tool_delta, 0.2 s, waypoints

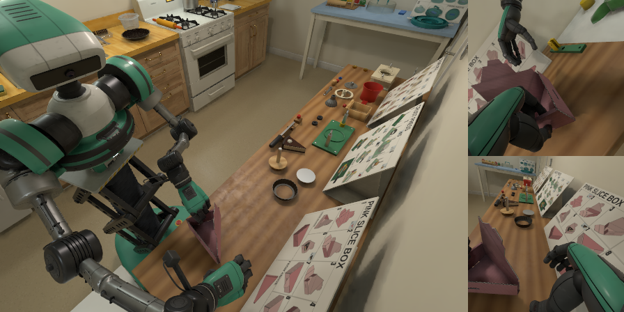R -39 645 204, -10 89 44, 91 -9 40, 68, tips 15 5 124, 21 88 125, 4 88 125, -13 88 121, -28 90 109. L -132 716 387, 20 98 -6, -54 16 83, 0, tips 12 -40 121, 17 -56 122, 6 -45 63, -10 -43 56, -22 -42 51. Base. Camera 1658, -2 72 69, 100 2 0

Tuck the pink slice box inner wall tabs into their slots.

R500500500500500500499t500500500i500500500m500500500r500500500l500500500 L502500505498500486500t504491497i501509496m500500499r500500500l501501500 B500500500
